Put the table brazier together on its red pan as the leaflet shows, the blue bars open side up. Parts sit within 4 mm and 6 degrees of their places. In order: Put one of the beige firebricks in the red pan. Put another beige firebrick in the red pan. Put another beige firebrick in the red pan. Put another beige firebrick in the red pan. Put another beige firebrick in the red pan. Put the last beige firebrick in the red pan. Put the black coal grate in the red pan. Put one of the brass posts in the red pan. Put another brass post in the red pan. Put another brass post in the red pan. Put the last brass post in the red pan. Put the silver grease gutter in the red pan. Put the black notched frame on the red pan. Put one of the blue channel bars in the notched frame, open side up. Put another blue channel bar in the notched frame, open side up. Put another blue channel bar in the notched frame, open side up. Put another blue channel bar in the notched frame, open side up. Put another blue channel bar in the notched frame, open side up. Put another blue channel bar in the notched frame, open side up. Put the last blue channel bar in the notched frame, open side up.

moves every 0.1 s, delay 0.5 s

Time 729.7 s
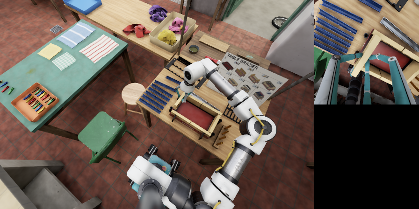C566 R542704349498600501582502442012t500480700i506507697m494507697e598632279

R500501499
R500506499
R500512499500499500500
R499519499
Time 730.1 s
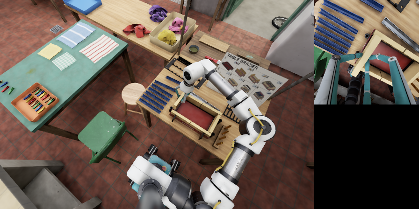C566 R542704350498600501582503442013t500480700i506507697m493506698e599632278

R498524500
R498524500
R498521500500500500500
R497517500
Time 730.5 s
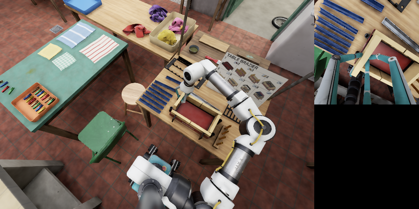C566 R542706350498600501582503443013t500480700i506507697m493506698e599633278

R496514501
R496512501
R497511501
R498512500
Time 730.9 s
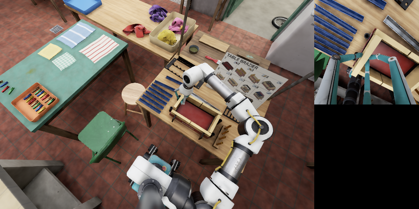C566 R542713350498600501583503444013t500480700i506507697m493506698e599638279

R498513499
R498510499
hold
R499500500
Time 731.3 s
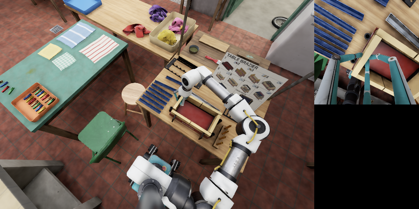C566 R542719350498600501583503444013t500480700i506507697m493507698e599640280

hold
hold
R499499500t500516495i496492498m503492498
Rt500501500i500500501m500500501
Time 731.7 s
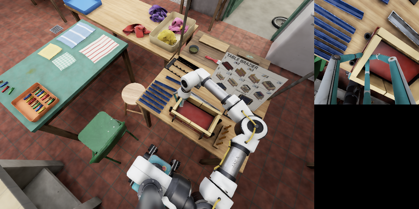C566 R541723350498600501583503444013t500480699i506507697m493507698e599642280

Rt500499500i501500500m499500500
Rt500498500i502500500m498500500
Rt500498499i502500499m497500499
Rt500498500i503500500m497500500
R498499499t500493500i514505501m486505501
Rt500493500i519507501m482507501
Rt500496500i514505501m487505501
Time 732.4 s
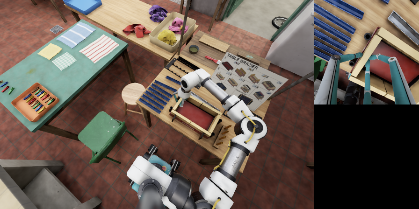C566 R542723350497600501583503444017t500478700i507509698m493508698e599643281

Rt500501500i505501501m496502501
R499492500
R499478500t500501500
R508465498500503500500
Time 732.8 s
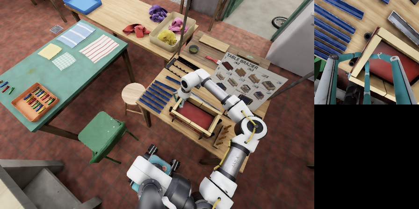C566 R542723350497600501583503444038t500471700i520513698m480513699e599643281

R524458495500510500500
R543462492500516500500e522481477
R558471490500522500500e529483469
R566481488499525500500e532490465
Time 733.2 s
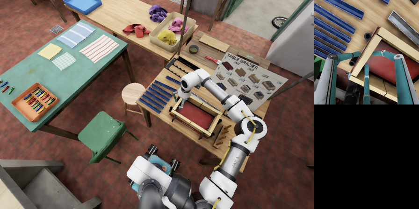C566 R542721350497600501583503444044t500472700i525514699m475515700e599642280

R570488487499527499500
R572492487499527499500
R572495487499527499500
R572498487499527499500
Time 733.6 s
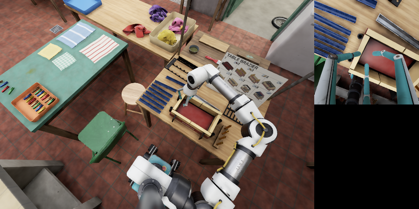C566 R553710348497600502573503432044t500472700i525514699m476515700e606635274

R572500487499527499500
R572502487500527499500
R572504487500527499500
R572505487500527499500
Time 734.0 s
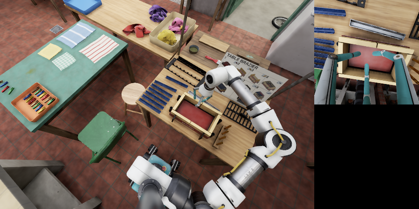C566 R576707344498600501550502413044t500472700i525514699m476515700e615634262

R572507487499528499500e512505479
R571508488499528499500
R571510488499527499500
R571512487500527499500
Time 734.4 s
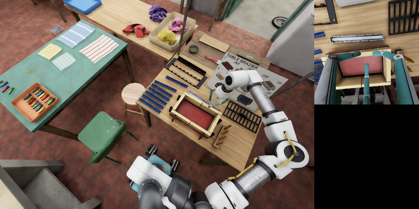C566 R600707340499600501522502402044t500472700i525514699m476515700e622635253

R571515487500527500500
R570518487500526500500
R568521487500526499500
R562525489499524499500
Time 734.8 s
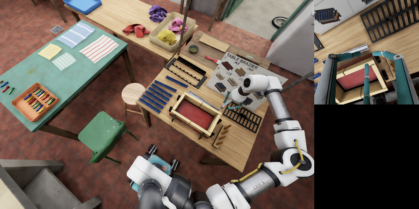C566 R623710337499600500491500400044t500472700i525514699m476515700e625637247

R555528490499521499500
R542530492500516499500
R527531494500511499500
R514526496
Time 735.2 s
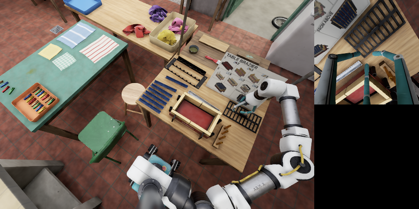C566 R646716333499600500462500408044t500472700i525514699m476515700e627642245

hold
R501506500
hold
hold
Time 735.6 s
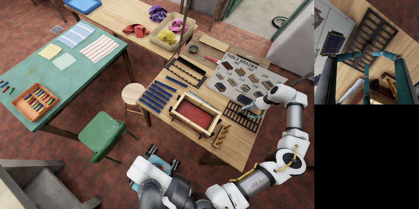C566 R662726330499600500444499417044t500472700i525514699m476515700e626648248

R498499499
R498500499t500503500i498499500m502498500
R498506499t500503499i497498499m503498499
R497513499500500499500t500510498i488493497m512493497
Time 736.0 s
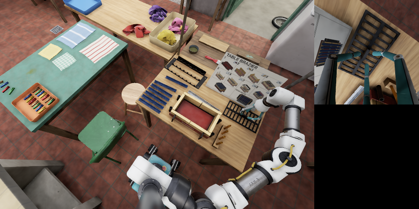C566 R664730330499600500442499418044t500472700i525514699m476515700e626651249

R497520500t500502500i497499500m502498500
R497523499t500506499i492496498m508495498
R498518500t500497501i504502502m496502502
hold
hold
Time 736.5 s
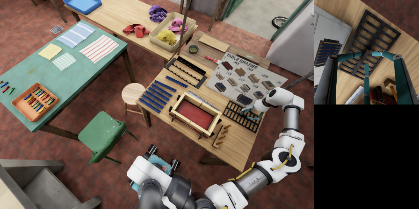C566 R664732330500600500442500418033t500477699i520511698m480512698e626651249

hold
hold
Rt500505500i495497500m506497500
Rt500511500i490494500m510494500
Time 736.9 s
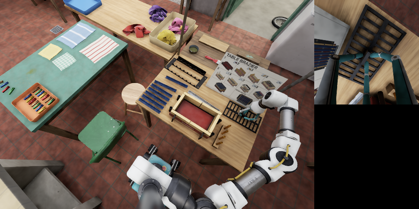C566 R663739330500600500442500418031t500477699i519511699m481511699e625655249

Rt500503499i495497498m505497498
Rt500515495i480489492m520489492
Rt500526489i466480482m534480482
Rt500535483i459475474m542474474
R498492499t500535483i466475478m534475478
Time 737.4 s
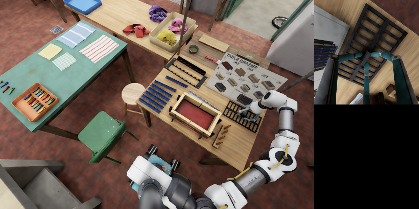C566 R663739330500600500442500418022t500482699i515509700m485509700e626655249

R498480499t500536483i466474478m534474477
R496463499t500535484i464475476m537475475
R491443500
R480431499
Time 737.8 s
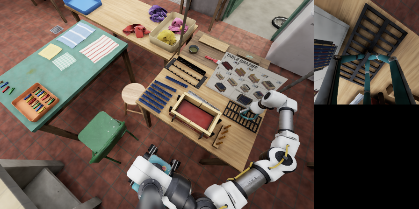C566 R663739330500600500442500418005t500487697i504506696m496506696e626655249

R466430499e501465488
R452438498e502468486
R441450498e502474487
R433461499e500478489
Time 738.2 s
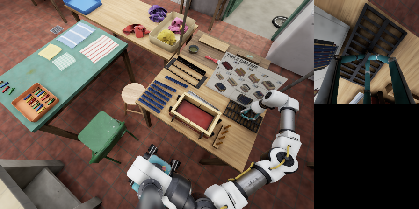C566 R662734329500600500442500418005t500487697i504506696m497506696e625651247

R429470499
R425476499
R423482498
R423488498
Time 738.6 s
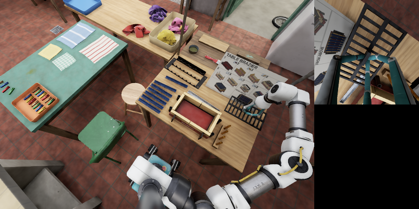C566 R652714330500600500442500418005t500488697i504506696m497506696e626640242

R423492499
R423494499e493493511
R423498499e491492515
R423501498
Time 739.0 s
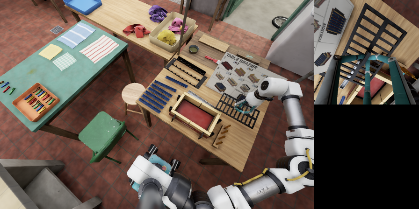C566 R628706331501600500442500418005t500488697i504506696m497506696e627635241

R424505498
R428507498
R434509498
R444512499
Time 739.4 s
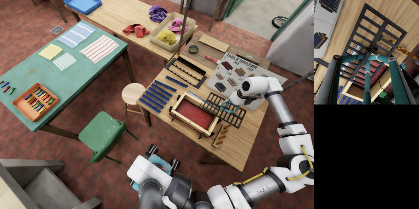C566 R606705331501600500442501418005t500488697i504506696m497506696e625632244

R457514499
R470512499
hold
hold
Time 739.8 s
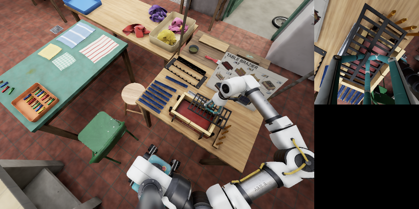C566 R583707329501600500442500418005t500488697i504506696m497506696e621630251

hold
hold
R498502499499500500500
R499509499499501501500
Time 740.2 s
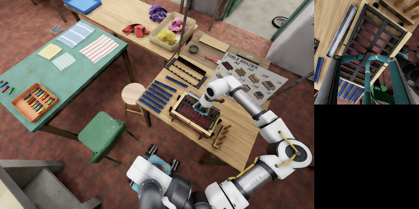C566 R570712329500600500442500418005t500488697i504506696m497506696e618632256

R499517499
R499523500
R498527500
R498528499e500515505
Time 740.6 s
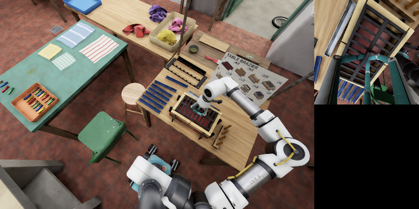C566 R569713329500600500442500418005t500488697i504506696m497506696e618632256

R498524499e499511505
R499518499e500510503
R498509499e500507502
Re500503501
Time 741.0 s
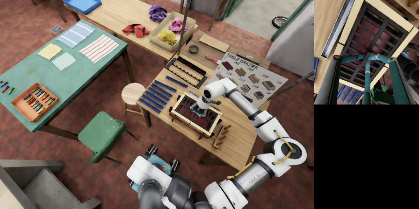C566 R569720329499600499441498419005t500488697i504506696m497506696e619636257

hold
hold
hold
R499500499t500526489i472481483m528480483
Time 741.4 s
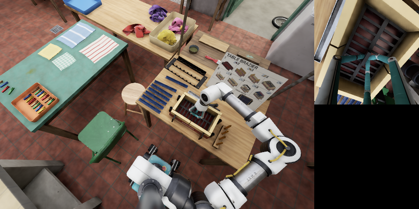C566 R569728329499600498442498419005t500488697i504506696m497506696e619640258

Rt500509497i490493496m510493496
Rt500499500i501500500m499500500
Rt500499500i501500500m499500500
Rt500499500i501501500m499501500
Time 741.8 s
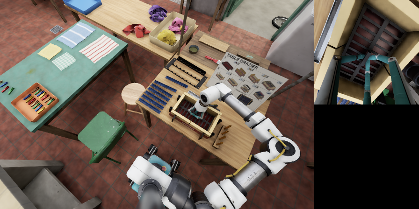C566 R568729329499600499442498419005t500487697i504506696m497506696e619639258

Rt500499500i501501500m499501500
Rt500494500i507503500m493503500
Rt500491501i511503501m489504501
R499499500i511503502m489503502
Rt500498501i507502502m493501502
R499497500t500501501m496500501
